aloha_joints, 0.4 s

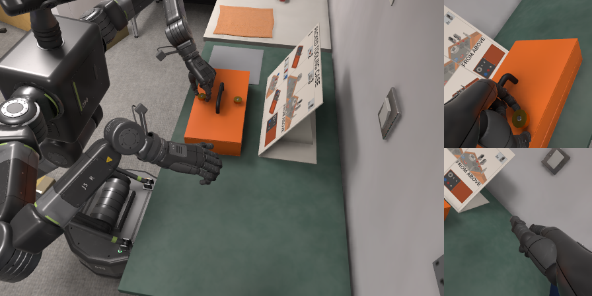R joints 87 68 -61 126 67 -73 43, 477 -234 193, 17 4 -99, 95 26 17, 0, tips 64 96 79, 23 77 104, 5 80 110, -13 75 105, -31 66 89. L joints 119 66 -116 137 65 -52 49, 396 176 88, 0 0 -100, -85 52 0, 21, tips 14 -23 124, 15 -74 125, 6 -45 63, -10 -43 56, -22 -42 51. Torso joints 212. Base. Camera 620 -692 862, -11 63 -77, 99 17 0
[2.085, 1.144, -2.022, 2.384, 1.140, -0.908, 0.854, 0.22, 0.014, -0.023, 0.124, 0.015, -0.074, 0.125, 0.006, -0.045, 0.063, -0.010, -0.043, 0.056, -0.022, -0.042, 0.051, 1.515, 1.186, -1.066, 2.207, 1.168, -1.272, 0.755, 0.00, 0.064, 0.096, 0.079, 0.023, 0.077, 0.104, 0.005, 0.080, 0.110, -0.013, 0.075, 0.105, -0.031, 0.066, 0.089, 0.212, 0.000, 0.000, 0.000]

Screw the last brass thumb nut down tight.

[2.026, 0.843, -1.942, 2.437, 1.004, -1.510, 1.896, 0.22, 0.014, -0.023, 0.124, 0.015, -0.073, 0.125, 0.006, -0.044, 0.063, -0.010, -0.044, 0.056, -0.021, -0.041, 0.051, 1.514, 1.186, -1.066, 2.206, 1.168, -1.272, 0.755, 0.00, 0.063, 0.096, 0.080, 0.023, 0.077, 0.104, 0.005, 0.080, 0.110, -0.013, 0.075, 0.104, -0.031, 0.066, 0.089, 0.212, 0.000, 0.000, 0.000]
